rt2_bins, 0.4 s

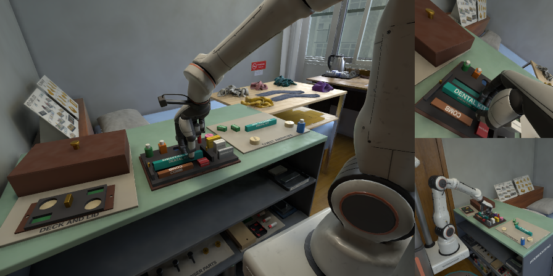R 537 163 55, -12 3 -99, 99 -2 -12, 15, tips 22 47 177, 34 83 179, 9 84 178, -15 61 79, -31 60 72. Base. Camera -72 372 419, 81 -38 -44, -44 -90 -5

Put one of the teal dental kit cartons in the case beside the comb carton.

0 129 126 125 128 128 128 254 127 128 128 128 128 128 128 128 128 128 129 128 128 128 128 128 128 128
